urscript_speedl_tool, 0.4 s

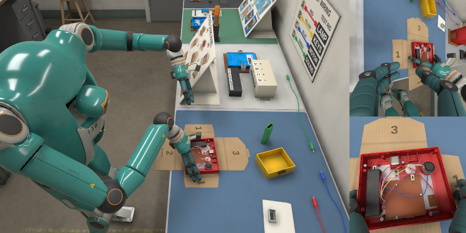R 62 878 623, 52 86 -5, -3 -4 -100, 126, tips 0 -99 128, 12 99 131, -12 98 132. L 35 753 826, 26 78 -58, -10 -57 -81, 32, tips 0 25 145, 12 -24 146, -12 -24 146. Base. Camera 881, -2 72 70, 100 3 0

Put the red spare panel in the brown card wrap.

speedl(in_tool([-0.009, 0.077, -0.001, 0.00, 0.00, 0.00]), a=5) # right
rq_move(0) # right
set_thumb([0.000, 0.000, 0.000]) # right
set_index([0.000, 0.000, 0.000]) # right
set_middle([0.000, 0.002, -0.001]) # right
speedl(in_tool([-0.001, 0.046, 0.067, 0.05, -0.20, -0.13]), a=5) # left
rq_move(189) # left
set_thumb([0.000, 0.000, 0.000]) # left
set_index([0.000, 0.000, 0.000]) # left
set_middle([0.000, 0.000, 0.000]) # left
set_base([0.000, 0.000, 0.000])
